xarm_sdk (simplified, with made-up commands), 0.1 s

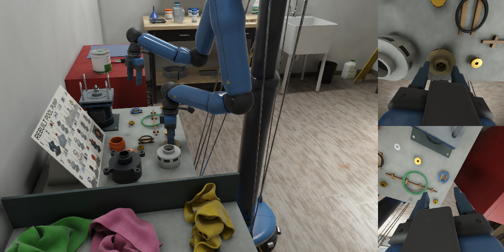R 489 -175 193, 8 2 -100, 78 -63 5, 63. L 252 107 46, 0 1 -100, 12 -99 -1, 56. Base. Camera 49 1148 724, 10 -86 -50, -99 -12 1
right.set_servo_cartesian([488.9, -174.6, 193.0, 177.2, -3.4, 51.4])
right.set_gripper_position(570)
left.set_servo_cartesian([251.6, 106.9, 45.9, -179.7, 0.1, 7.0])
left.set_gripper_position(506)
base.move(0.0, 0.0, 0.0)

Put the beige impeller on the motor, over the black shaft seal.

right.set_servo_cartesian([489.0, -174.6, 192.8, 177.2, -3.4, 51.4])
left.set_servo_cartesian([252.0, 106.7, 31.4, -179.7, 0.1, 7.0])
base.move(0.1, 0.0, 0.0)
